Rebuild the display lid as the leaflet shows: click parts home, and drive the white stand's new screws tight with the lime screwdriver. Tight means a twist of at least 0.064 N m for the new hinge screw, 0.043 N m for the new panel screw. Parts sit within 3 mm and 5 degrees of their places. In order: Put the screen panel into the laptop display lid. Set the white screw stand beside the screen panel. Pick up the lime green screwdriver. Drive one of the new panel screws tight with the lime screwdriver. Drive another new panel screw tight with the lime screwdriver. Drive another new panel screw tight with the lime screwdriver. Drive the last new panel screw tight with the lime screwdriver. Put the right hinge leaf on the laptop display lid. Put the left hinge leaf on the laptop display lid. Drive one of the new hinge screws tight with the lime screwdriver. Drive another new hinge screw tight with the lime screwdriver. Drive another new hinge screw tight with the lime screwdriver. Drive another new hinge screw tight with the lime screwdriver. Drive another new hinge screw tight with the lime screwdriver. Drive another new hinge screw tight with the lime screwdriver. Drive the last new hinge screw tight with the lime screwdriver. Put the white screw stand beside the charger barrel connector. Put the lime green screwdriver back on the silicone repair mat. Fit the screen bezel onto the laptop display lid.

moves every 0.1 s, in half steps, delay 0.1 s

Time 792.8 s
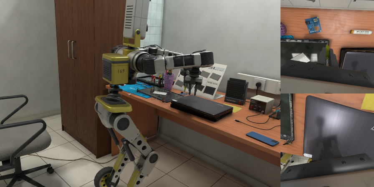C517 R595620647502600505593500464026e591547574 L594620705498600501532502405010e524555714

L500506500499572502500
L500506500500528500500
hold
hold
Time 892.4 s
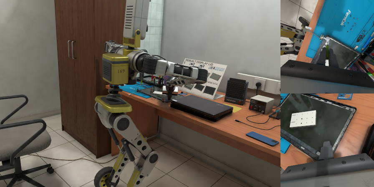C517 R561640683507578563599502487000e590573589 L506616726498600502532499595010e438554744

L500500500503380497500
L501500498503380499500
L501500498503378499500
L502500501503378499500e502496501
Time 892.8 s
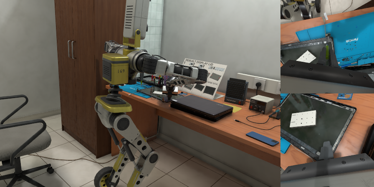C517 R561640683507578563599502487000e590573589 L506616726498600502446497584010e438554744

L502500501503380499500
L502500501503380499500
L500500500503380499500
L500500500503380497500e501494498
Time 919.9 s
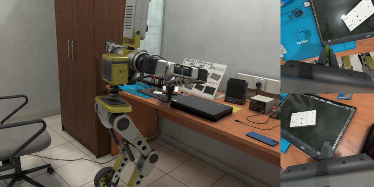C517 R561640683507578563599502487000e590573589 L507617726498600502509502400010e439554744

L502504501500528500500
L502504501500506500500
hold
hold
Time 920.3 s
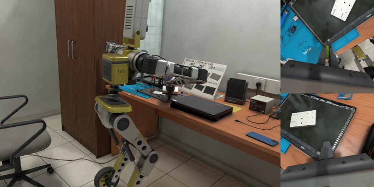C517 R561640683507578563599502487000e590573589 L507617726498600502487502401010e439554745

L500498500500488500500
L500492500501480498500
L502492501501484498500
hold
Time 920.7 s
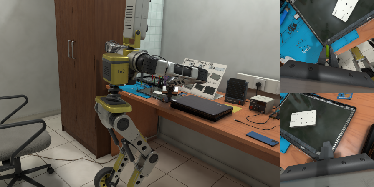C517 R561640683507578562599502487000e590573589 L507617726498600502496502400010e438554744

hold
hold
L500492500500498500500
L502484501500496500500
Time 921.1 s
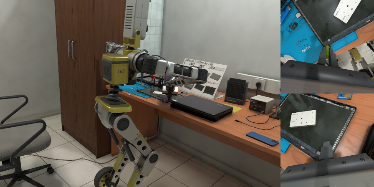C517 R561640683507578562599502487000e590573589 L507616726498600502498502400010e439554744

L510478497500482500500e510484502
L519476494500462500500e524476504
L533478491500434500500e540476508
L543486488501410498500e550472508
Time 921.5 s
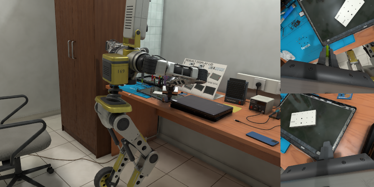C517 R561640683507578562599502487000e590573589 L510611725498600502518502402010e443550745

L552496485503398499500
L555500484503392499500
L555500484501388496500
L555500484501386496500e558474498
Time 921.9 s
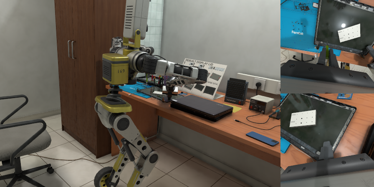C517 R561640683507578562599502487000e590573589 L521610722497600502582503442010e457544747

L555500484503386497500
L557500484503388497500
L555502484501388496500
L555502484501388498500e558482487
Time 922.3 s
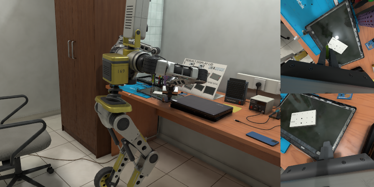C517 R561640683507578562599502487000e590573589 L533610718498600502597502522010e471540745

L550500484503396499500e555478484
L545500487503410497500
L531500490501436496500
L519500494501460498500
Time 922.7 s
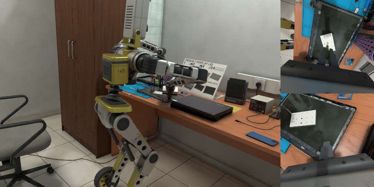C517 R561640683507578562599502487000e590573589 L543610715498600502559499581010e481537742

L509500499500480500500
hold
hold
hold
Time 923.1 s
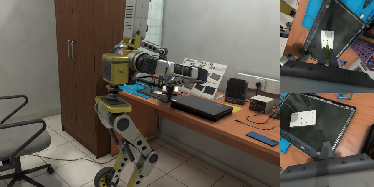C517 R561640683507578562599502487000e590573589 L545610714498600502548499588010e482537742

hold
L499510502
L499520502
L499528502
L500528500
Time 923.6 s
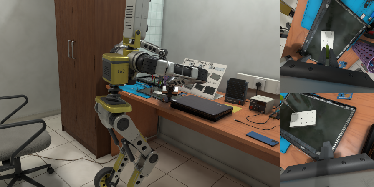C517 R561640683507578562599502487000e590573589 L544614715498600502548499588010e482538742

L500518500
hold
L500490500
L500480500
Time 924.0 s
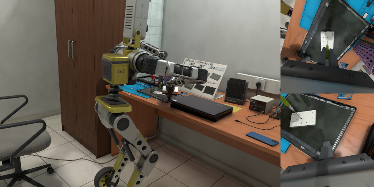C517 R561640683507578562599502487000e590573589 L544615714498600502548499588010e482539742

L502478501
L502482501
L500490500
L500496500
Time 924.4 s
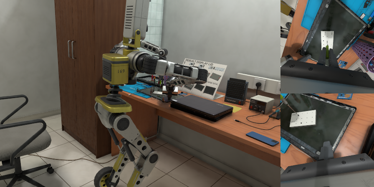C517 R561640683507578562599502487000e590573589 L544611714498600502548499588010e482538742

hold
hold
hold
hold
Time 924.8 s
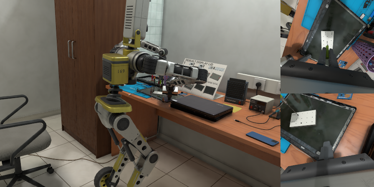C517 R561640683507578562599502487000e590573589 L544611714498600502548499588010e482537742

L495498502500490500500
L490494503500478500500
L481492506501456498500e480488501
L469494510503432499500e469486504
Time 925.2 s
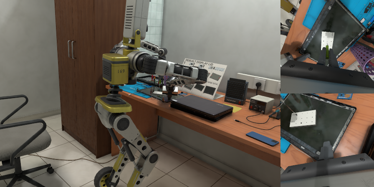C517 R561640683507578562599502487000e590573589 L542610715498600502531499595010e479536742

L457496512503410499500e459492507
L452500515501396498500e452498508
L450502514501390498500e447514512
L448502513503388499500e445522512
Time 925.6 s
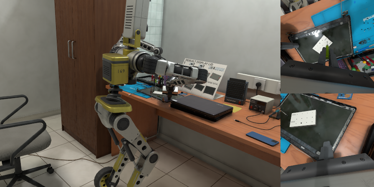C517 R561640683507578562599502487000e590573589 L532610718499600502459498591010e469536744

L448502515502388501500
L448500513503388499500e442528509
L448502513503388499500
L448502513503388499500
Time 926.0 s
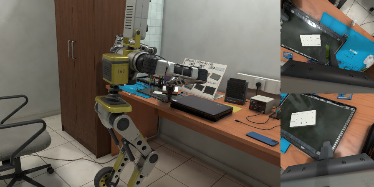C517 R561640683507578562599502487000e590573589 L521610721499600502405498531010e456542746

L450502516501388498500
L450502514501388498500
L450502514502390501500
L453504513502396501500
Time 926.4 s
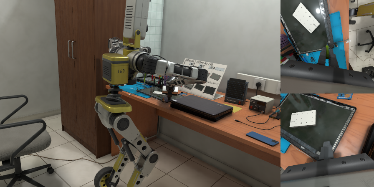C517 R561640683507578562599502487000e590573589 L510610724498600502413499451010e443549745

L462508512503414499500
L471512509500436500500
L483512505500464500500
L493508502500484500500
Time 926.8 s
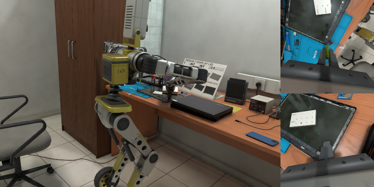C517 R561640683507578562599502487000e590573589 L503612726498600502447500415010e435554743

hold
L500502500
hold
hold
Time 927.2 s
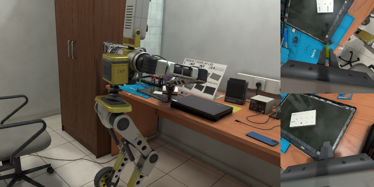C517 R561640683507578562599502487000e590573589 L503613725498600502449500414010e434554743

hold
hold
L501506503
L501512503
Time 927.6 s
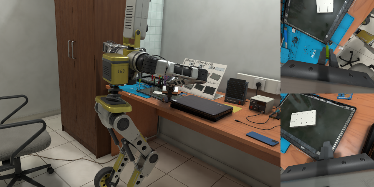C517 R561640683507578562599502487000e590573589 L503613726498600502448500414010e434554743

L499514502
L500512500
L502506501
L501502503
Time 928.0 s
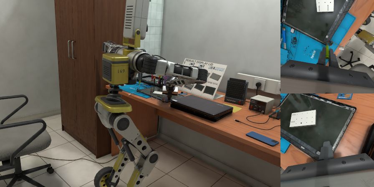C517 R561640683507578562599502487000e590573589 L503616726498600502448500414010e435555743

L499500502
hold
hold
L500502500
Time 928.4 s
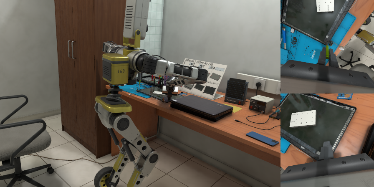C517 R561640683507578562599502487000e590573589 L503616726498600502448500414010e434555743

hold
L500502500
hold
hold
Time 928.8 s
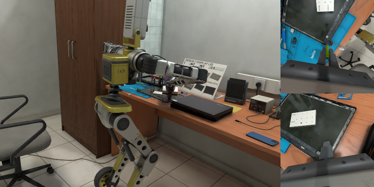C517 R561640683507578562599502487000e590573589 L503616726498600502448500414010e434555743

L500502500
L500504500
hold
L502502501
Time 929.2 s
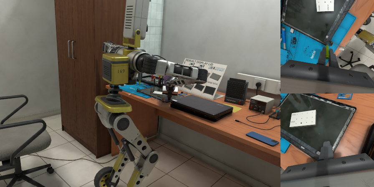C517 R561640683507578562599502487000e590573589 L503616726498600502448500414010e434555743

hold
L500504500
hold
hold
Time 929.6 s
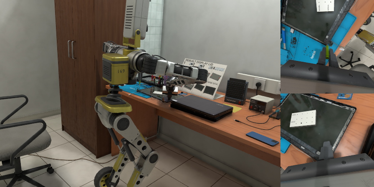C517 R561640683507578563599502487000e590573589 L503616726498600502448501414010e435555743

L500504500499546502500
L500504500497592501500
L498504499497612501500
L498504499497612501500
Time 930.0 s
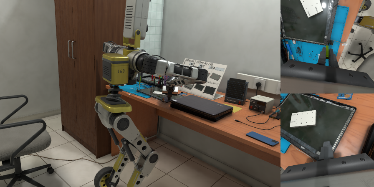C517 R561640683507578563599502487000e590573589 L503616726499600502412500453010e434555743

L498506499497612503500
L498504499497614503500
L497504501497614503500e501498498
L497506501497612501500
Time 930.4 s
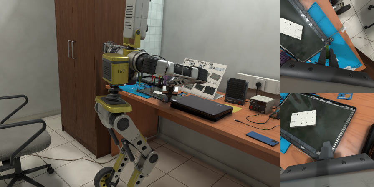C517 R561640683507578563599502487000e590573589 L503616726498600502406498534010e434555743

L499504502497612501500
L498504499499612504500
L498504499499612504500
L499502502497612501500
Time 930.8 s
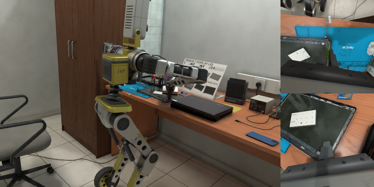C517 R561640683507578563599502487000e590573589 L503617726498600502462497593010e434556743

L499502502497612501500
L499502502497612503500
L501502503497612503500
L501502503497612503500
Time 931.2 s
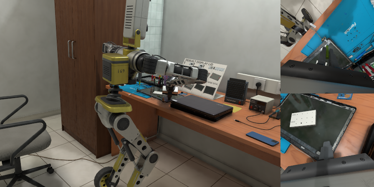C517 R561640683507578563599502487000e590573589 L503617726498600502543499590010e434556743

L500502500497612501500
L500502500497612501500
Re499504502 L502502501497612501500e502494501
L502502501499612504500
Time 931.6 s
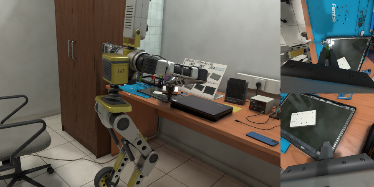C517 R561640683507578562599502487000e590573589 L503617726498600502596501528010e434556743

L502502501497612503500
L499502502497612503500
L500502500497612501500
L500502500497612501500
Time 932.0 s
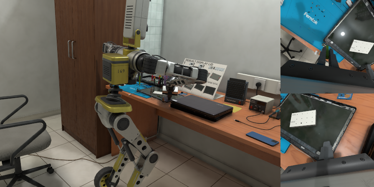C517 R561640683507578563599502487000e590574589 L503617726498600502585502448010e434556743

L502502501499612502500
L502502501499612502500
L502502501497612503500e503494499
L502502501497604501500
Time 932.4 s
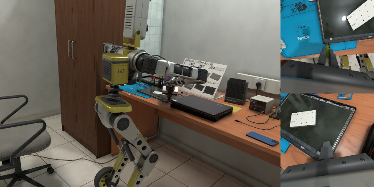C517 R561640683507578563599502487000e590574589 L503617726498600502518502402010e434556743

L500502500499566502500
L500502500
hold
hold
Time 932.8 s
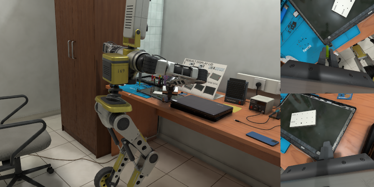C517 R561640683507578563599502487000e590573589 L503617726498600502489502401010e435556743

L500498500
L500496500500498500500
R499504502 L502492501501490498500
L502490501501474498500
L500492500500446500500
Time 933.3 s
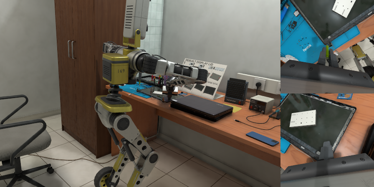C517 R561640683507578562599502487000e590574589 L503616726498600502495502400010e434556743

L499494502501418498500
L501494503503398499500
L499494502503386499500
L500494500503382499500
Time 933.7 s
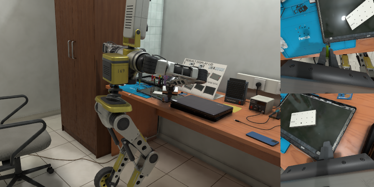C517 R561640683507578562599502487000e590574589 L503614726498600502556503417010e434556743

Re501502503 L500496500501380496500e496494499
L500498500501380496500
L499498502503378497500
L497500501503378499500
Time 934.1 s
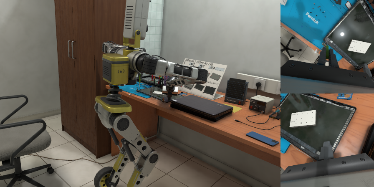C517 R561640683507578562599502487000e590573589 L503613726498600502600502491010e434555743

L500500500503380499500
L501500498501380498500
L500500500503380497500
L500500500503380497500
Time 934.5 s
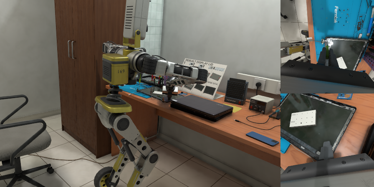C517 R561640683507578562599502487000e590573589 L503613726498600501569500573010e434556743

L500500500503380497500
L501502498501380498500e501496498
L501502498501378498500
L502500501503378499500
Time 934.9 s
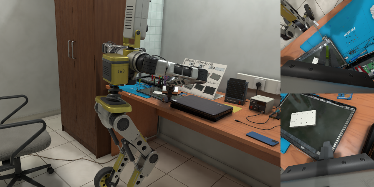C517 R561640683507578562599502487000e590573589 L503613726498600501486498599010e434555743

L500500500503380499500
L500500500503380499500
L500500500503380499500
L502500501503380499500e503494499
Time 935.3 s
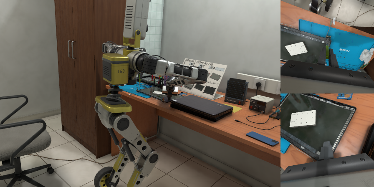C517 R561640683507578562599502487000e590573589 L503613726498600502414497550010e434556743

L502500501503380497500
L502500501503378497500
L500502500503378499500
L502500501503380499500
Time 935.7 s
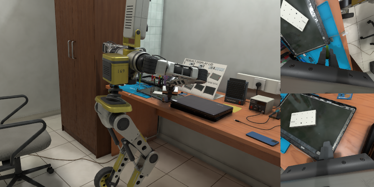C517 R561640683507578562599502487000e590573589 L503613726498600502407499463010e434555743

L502500501501388498500
L502500501501430498500
L500500500500474500500
L500500500
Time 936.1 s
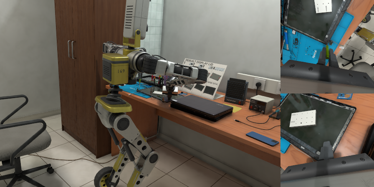C517 R561640683507578562599502487000e590573589 L503613726498600502448501415010e434556743

hold
L499502502500500500500
hold
L500500500
hold
L502502501
L502508501
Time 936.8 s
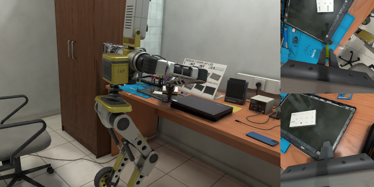C517 R561640683507578562599502487000e590573589 L503614726498600502448501414010e434556743

L499516502
L499516502
L499514502
L500510500
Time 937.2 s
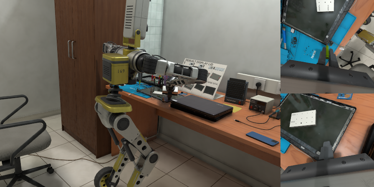C517 R561640683507578562599502487000e590573589 L503616726498600502448501414010e434556743

L500508500
hold
L500506500500508500500
L500506500498550499500
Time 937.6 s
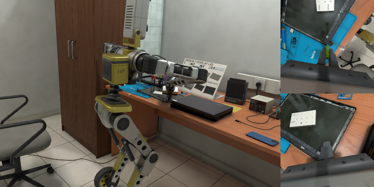C517 R561640683507578563599502487000e590573589 L503617726498600502446501416010e435556743

L500506500497594501500
L500504500497616501500
L500504500497622501500
L500506500497622503500
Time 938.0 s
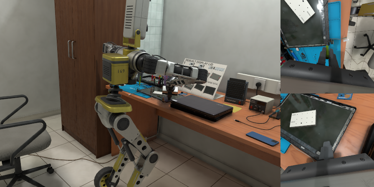C517 R561640683507578563599502487000e590573589 L503617726498600502403499478010e434557743

L500506500497622503500
L497506501497622501500
L497504501497622501500
L499504502497622503500e499496497
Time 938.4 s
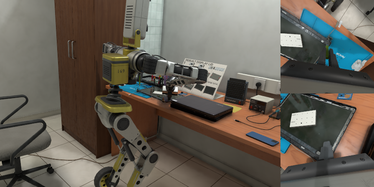C517 R561640683507578563599502487000e590573589 L503617726499600502422498562010e434557743

L499504502497622503500
L499506502497622503500
L499506502497622501500
L499506502497622501500
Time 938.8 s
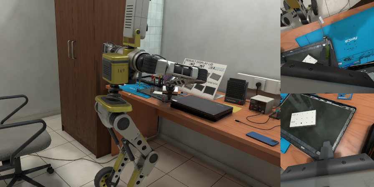C517 R561640683507578563599502487000e590573589 L503617726498600502500498600010e434557743

L499504502497622501500
L499504502499622504500
L499506502499622504500
Re501502503 L501506503499622504500e502494501
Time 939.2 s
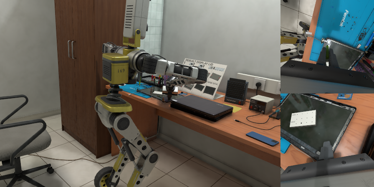C517 R561640683507578563599502487000e590573589 L503617726498600502579500562010e434557743

L501506503497622503500
L501504503497624503500
L499504502497622501500
L499504502497622501500
